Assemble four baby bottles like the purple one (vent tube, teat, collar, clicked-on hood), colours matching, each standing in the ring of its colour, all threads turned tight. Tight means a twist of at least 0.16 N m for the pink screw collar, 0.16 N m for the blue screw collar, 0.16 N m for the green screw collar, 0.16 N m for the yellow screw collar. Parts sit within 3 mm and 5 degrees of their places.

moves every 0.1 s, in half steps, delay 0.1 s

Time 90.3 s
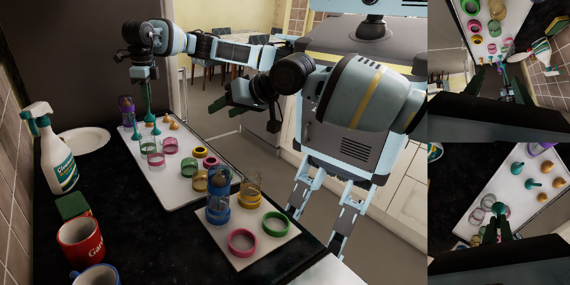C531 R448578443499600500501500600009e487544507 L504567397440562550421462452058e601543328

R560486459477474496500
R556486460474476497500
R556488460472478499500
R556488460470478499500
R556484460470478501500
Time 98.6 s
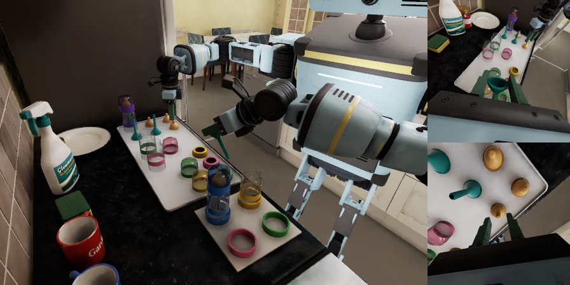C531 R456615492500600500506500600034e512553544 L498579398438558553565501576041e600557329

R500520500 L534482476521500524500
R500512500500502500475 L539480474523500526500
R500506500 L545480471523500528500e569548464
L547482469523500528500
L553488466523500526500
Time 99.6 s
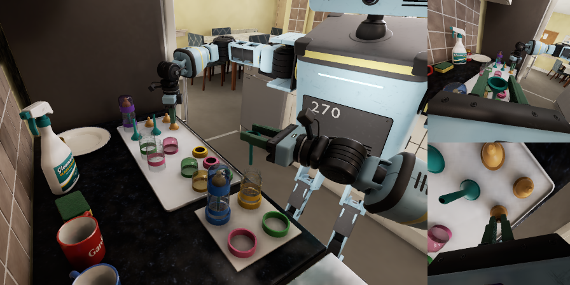C531 R456619492500600500507499600011e511553544 L523572383424503565565501576041e634589319

L506500495
hold
L500500500500500500500
hold
R500498500 L500502500
R502488498500498500500 L500512502
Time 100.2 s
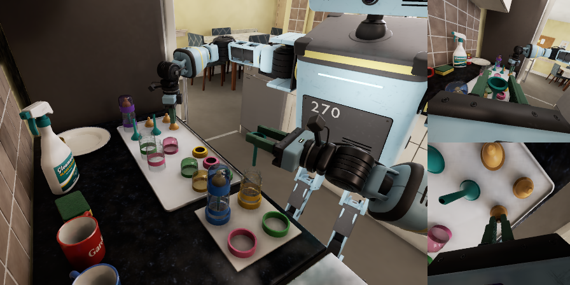C531 R456619492501600501506499600011e511553544 L523573383424500565565501576041e635591320

R503476494 L500526502
R514466478500492500500 L500548500498500498500
R526462459500482500500 L498566500
R539468435500472500500 L500572500
R550474418500466500500 L500570500
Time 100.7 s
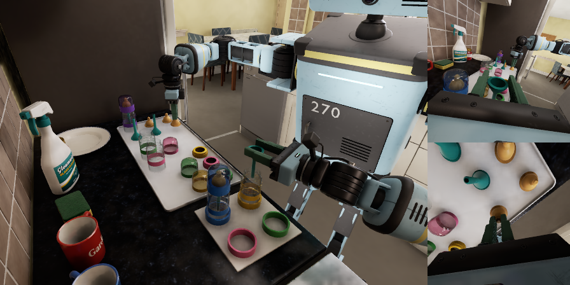C531 R463610481500600500490500599011e510552543 L523588383425501566566501575041e638600325

R555478412500464500500 L500558498
R555480410500462500500 L500546500
R555478412500462500500 L500530500
R555478414500462498500 L500520500
R553476414500462498500 L500510500
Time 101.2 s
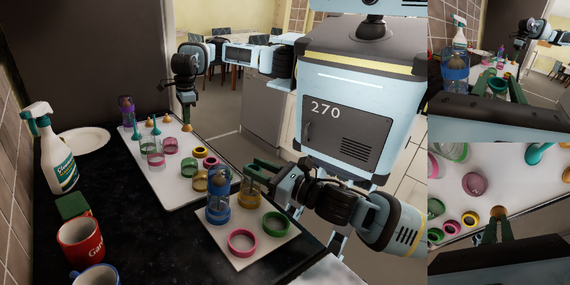C531 R476604459500600501459499591011e500552532 L523597383425501566566501575041e640608331

R553476412500462500500e452492431 L500506500
R555478410500462500500 L500504500
R555476410500464500500 L500502500500500500534
R555478410500462498500
R555478410500462498500
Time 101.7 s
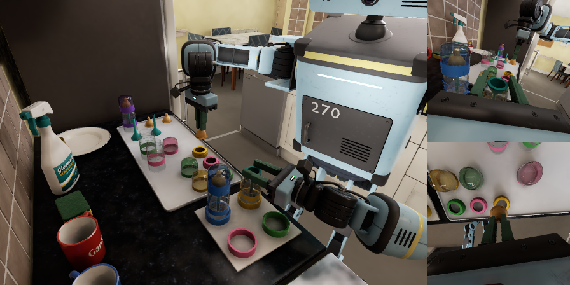C531 R492597431499600501426499568011e487550510 L523598383425501566566501575066e640609331

R555478410500462500500e471484402
R555478410498462500500e479480400 L502502500
R553478410498462498500 L502508500498500498500
R555480410500462498500 L500520500495500492500
R555476410500462500500 L498532500489500487500
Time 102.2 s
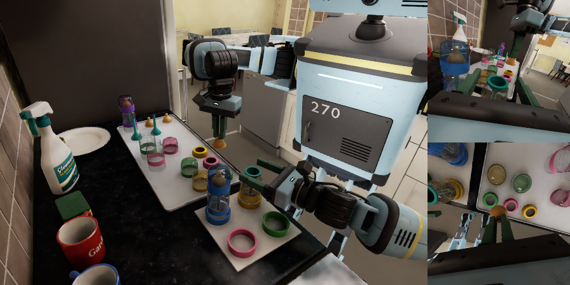C531 R508591406499600501407499537011e482546481 L523601383425506565566501575075e640608330

R553478410500464500500 L498550500484500482500e491460469
R553478412498464500500 L500552500484500480500
R551478416498464500500e522480407 L500546500484500482500
R544484427500468500500 L500534498489500487500
R536490442500476500500 L500520498493500493500
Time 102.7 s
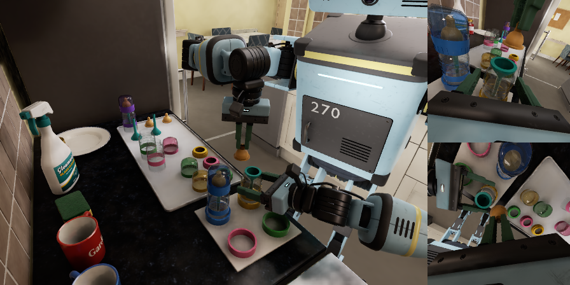C531 R520586385499600501400499508011e487542454 L523612383427525563566501575075e637599324

R522500461498484500500
R512506479498490500500
R505508491
hold
L500500500
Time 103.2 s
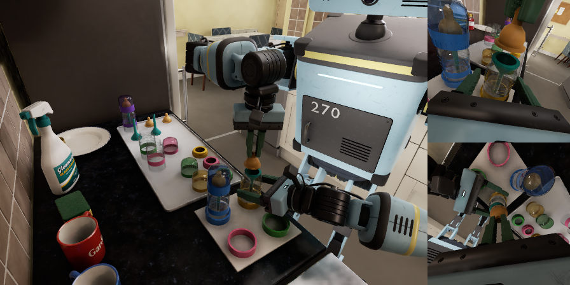C531 R524587379499600501400499499011e490542447 L523613383427527563566501575075e637598323

R500500500
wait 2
R502502500
R504506500
R504510498
R502512498
R500514500
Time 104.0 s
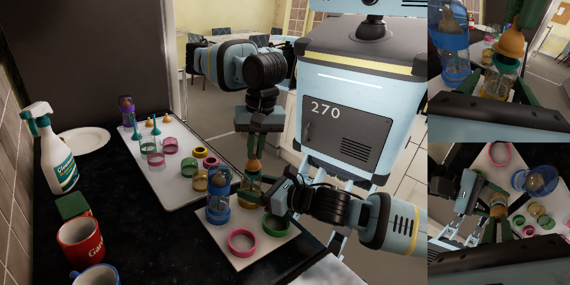C531 R525589379499600501400499499011e490543447 L523613383427527563566501575075e637598323

R500516502
R500512500
R500508500
hold
hold
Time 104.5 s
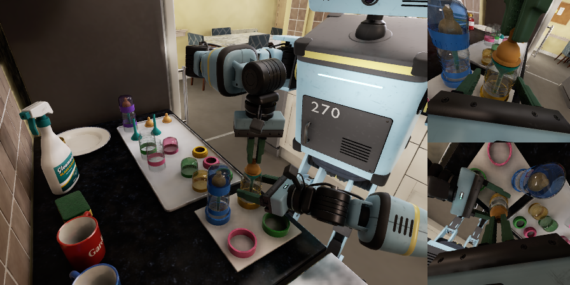C531 R524591379499600501400499499011e489545447 L523613383427527563566501575075e637598323

hold
R500500500500500500515
hold
hold
hold
R500500500500500500540
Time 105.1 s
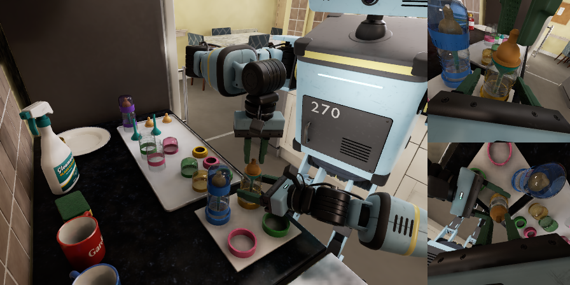C531 R524591379499600501400499499026e489545447 L523613383427527563566501575075e637598323

R500492500500500500540
R500480502500500500531 L500500500500500500495
R493470511500502500500
R484466524500504500500 L502500500
R471476545500510500500
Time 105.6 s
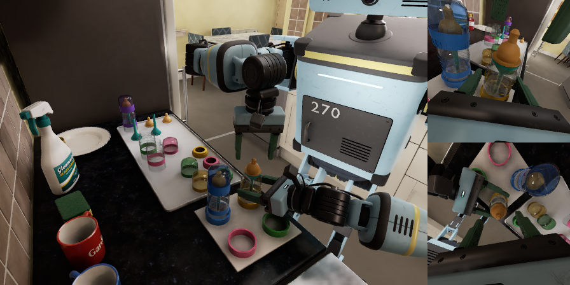C531 R523586382499600501400499501071e489542450 L523613383427527563566501575070e637598323

R459492567500514500500 L500500502500500498480
R452516580500516500500e474508591
R450534582500518500500e478516597
R450546580500516500500e484526596
R452550578502516500500e490528596 L500500498
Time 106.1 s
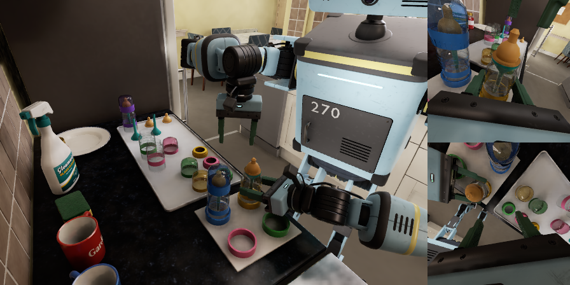C531 R512589400499600500401499514071e483545474 L524613383427527563566500575055e637598323

R452552578502516500500e496528595
R452550578500516500500e504524596
R452552580500516500500
R452550578500516500500
R452552576500516500500
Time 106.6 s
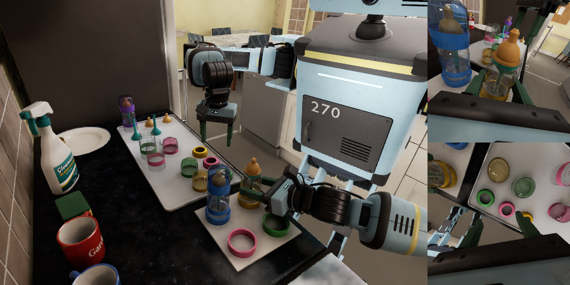C531 R498604422499600500404499529071e484553500 L523613383427527563566500575055e637598323

R454548575500516500500
R461544567502514500500
R469538552502512500500
R477528533500508502500
R488518517
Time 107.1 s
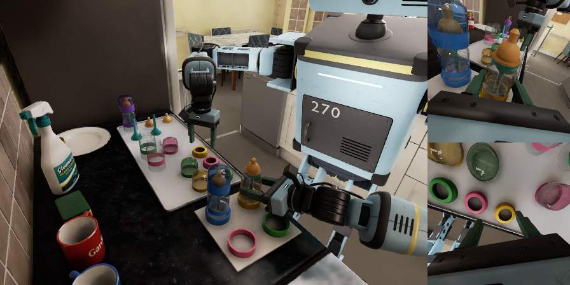C531 R487616440499600501409499542071e490556517 L524613383427527563566500575055e637598323

R495510509500502500500
R498506504
hold
hold
R500510500
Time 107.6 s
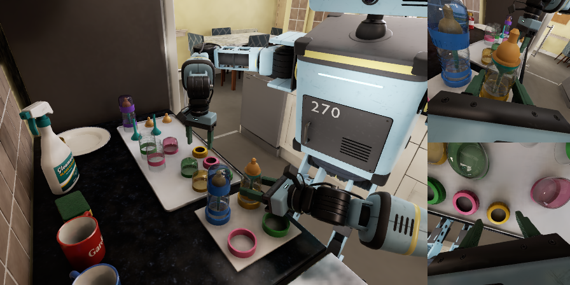C531 R486618441500600501410499543071e491556518 L523613383427527563566500575055e637598323

R500522500
R500532500
R500534500
R500526500
R500516500
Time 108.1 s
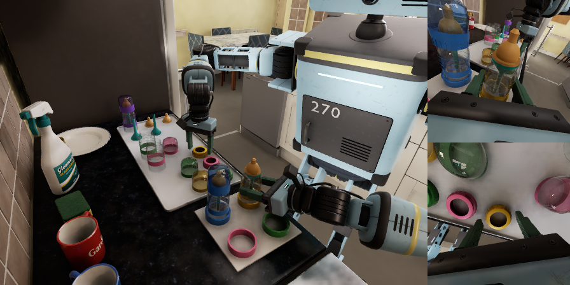C531 R486625441499600501410499543071e491558517 L523613383427527563566500575055e637598323

hold
hold
R500500500500500500479
hold
hold
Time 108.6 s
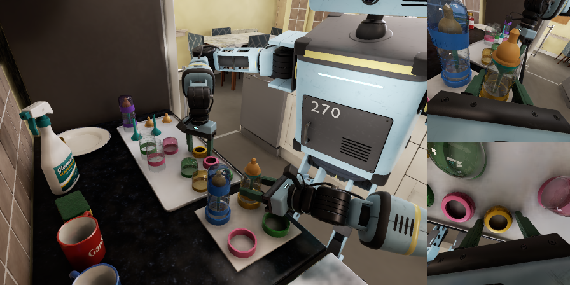C531 R486626441499600501410499543056e491558517 L523613383427527563566500575055e637598323

hold
hold
hold
R502488500
R502474496500498500500
R506456485500496500500
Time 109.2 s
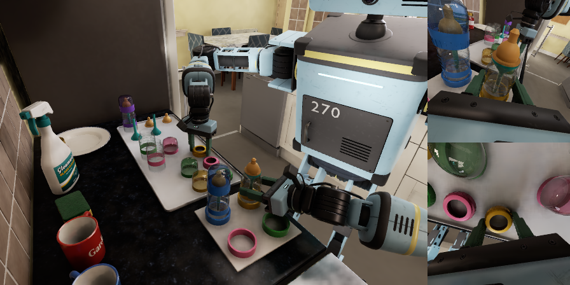C531 R487622441499600501409499542056e491558517 L523613383427527563566500575055e637598323

R515442472500494500500e487480477
R531438452500488500500e479480454
R541440433500482500500
R546442425502480500500
R548444422500480498500
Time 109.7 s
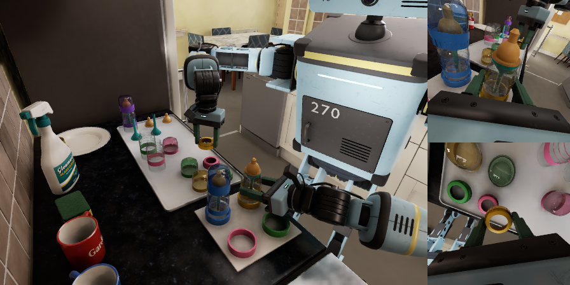C531 R495607427499600501405499530056e485553503 L524613383427527563566500575055e637598323

R548444422500480498500
R546444423500480500500
R546444423500482500500e494470406
R548446422500482500500e500466409
R548446422500480500500
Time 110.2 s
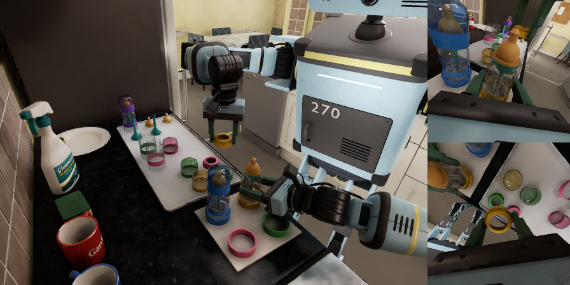C531 R510590403499600501401499510056e482546477 L523613383427527563566500575055e637598323

R548450422500478500500
R550466420498478500500
R550484418498480500500
R543504429500482500500
R532520446500486500500e520502444
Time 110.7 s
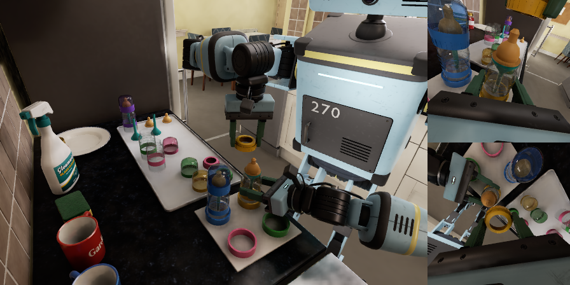C531 R523585382499600501400499491056e488542452 L524613383427527563566500575055e637598323

R519538470498492498500
R509548487
R502542496
R500526500
R500512500
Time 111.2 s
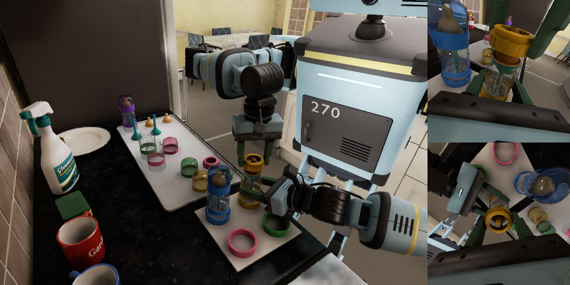C531 R524594379500600500401500489056e489546448 L523613383427527563566500575055e637598323

R500506500
hold
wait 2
R500502500
R502506500
R502510502
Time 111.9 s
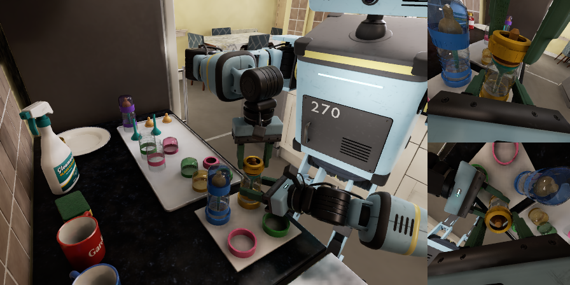C531 R524595379500600500401500489056e489547448 L524613383427527563566500575055e637598323

R500512502
R498510500
R500510500
R500510500
R500510500
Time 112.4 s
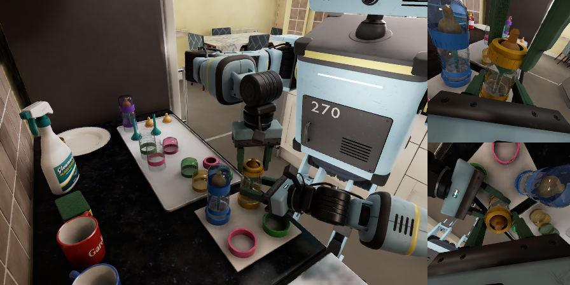C531 R524598380500600500401500489056e489549448 L523613383427527563566500575055e637598323

R500508500
R500506500
hold
hold
R500504500500544500500
R500504500500588500500
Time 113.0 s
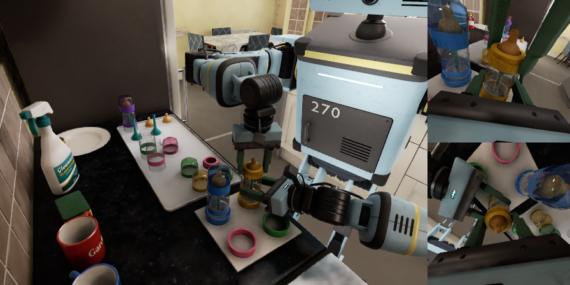C531 R524600380499600500400499494056e489549448 L524613383427527563566500575055e637598323

R500504500502602500500e500494498
R500504500502604500500
R500504500500606500500
R500504500500606500500
R500504500502606500500
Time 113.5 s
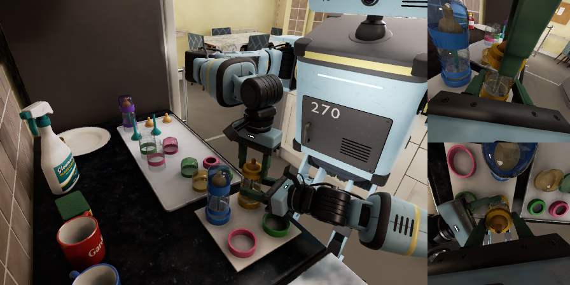C531 R524600379499600500446499584056e489548448 L524613383427527563566500575055e637598323

R500504500502606500500e502492498
R500504500500606500500
R500504500500606500500
R500504500502606500500
R500504498502606500500
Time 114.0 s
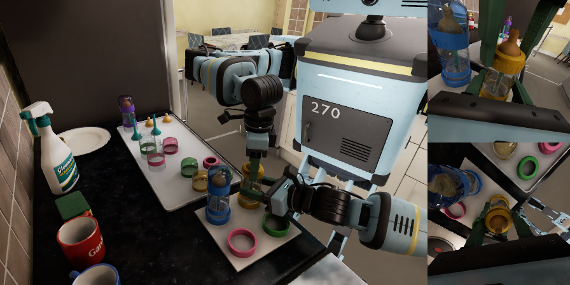C531 R524600379499600500541500591056e489547448 L524613383427527563566500575055e637598323

R500504500500606500500
R500504500500606500500e500492502
R500504500500606500500
R500504500502606500500
R500504500502606500500
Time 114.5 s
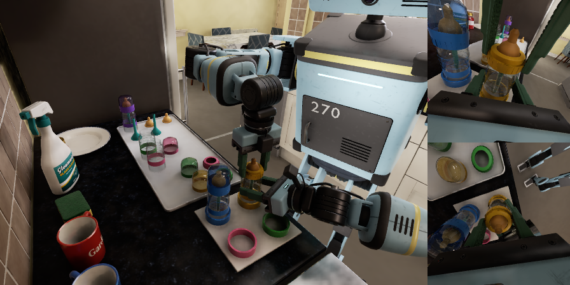C531 R524600379499600500597501526056e489546448 L524613383427527563566500575055e637598323

R500504500500606500500
R500504500500606500500e500492502
R500504500500606500500
R500504500500606500500
R500504500502606500500
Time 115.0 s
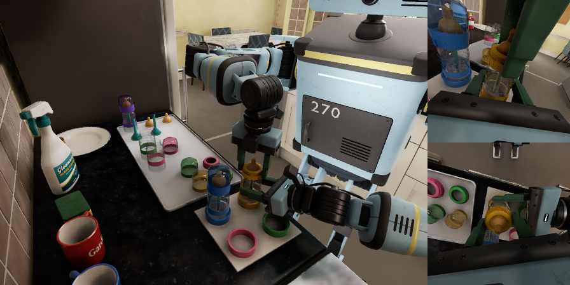C531 R524600379499600500567501426056e489544448 L524613383427527563566500575055e637598323

R500504500500606498500
R500504500500606500500e500490502
R500504500500606500500
R500504500500606500500
R500504500500606500500
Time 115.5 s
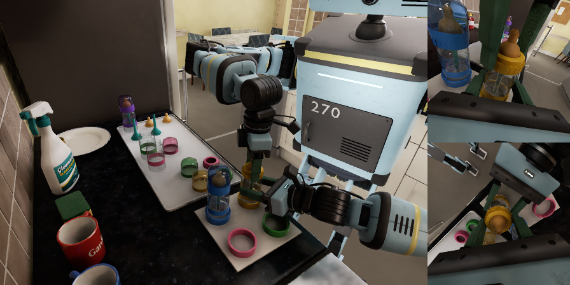C531 R524600379499600500485500401056e489542448 L524613383427527563566500575055e637598323

R500504500500598500510
R500504500500562500500
R500504500500524500500
hold
R500500500500492500500
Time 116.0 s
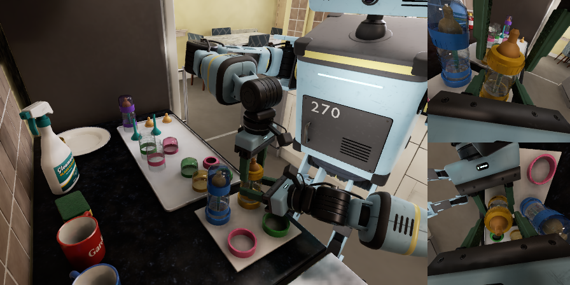C531 R524601379499600500433500425066e489542448 L523613383427527563566500575055e637598323

R500500500500456500500e500496500
R500500500500420500500
R500498500500404500500
R500498500500400500500
R500500500500400500500
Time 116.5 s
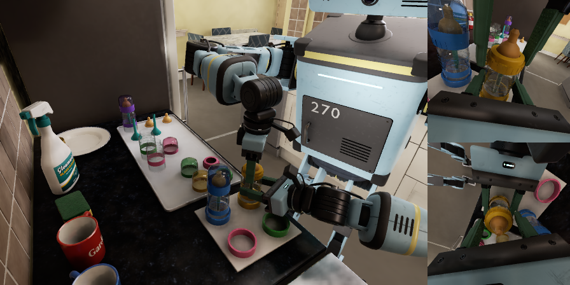C531 R524601379499600501497501400066e489543448 L524613383427527563566500575055e637598323

R500502500500398500500
R500500500500398500500e500502500
R500500500500400498500
R500500500500400498500
R500502500500400500500
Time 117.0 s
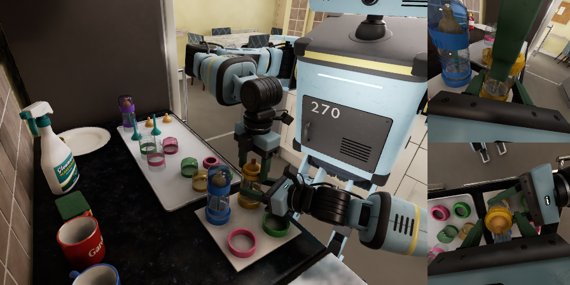C531 R524601379499600501574501432066e489545448 L524613383427527563566500575055e637598323

R500500500498398500500
R502500500498398500500e500500500
R500500500500400500500
R500500500500400500500
R500500500500400500500
